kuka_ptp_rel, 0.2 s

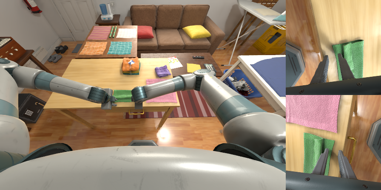R joints 66 14 -100 119 41 -90 17, 471 37 792, 34 7 -94, -94 0 -34, 30. L joints 83 47 -124 134 35 -66 14, 469 214 792, 34 -7 -94, 94 1 34, 30. Torso joints 728. Base. Head 0 57. Camera 125 2 1439, 54 0 -84, 0 -100 0

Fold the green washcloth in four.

R: PTP_REL {A1 0.02, A2 0.36, A3 1.76, A4 -1.26, A5 5.77, A6 1.22, A7 -1.93}
L: PTP_REL {A1 2.07, A2 -0.40, A3 -0.48, A4 -1.45, A5 8.09, A6 2.69, A7 -4.07}
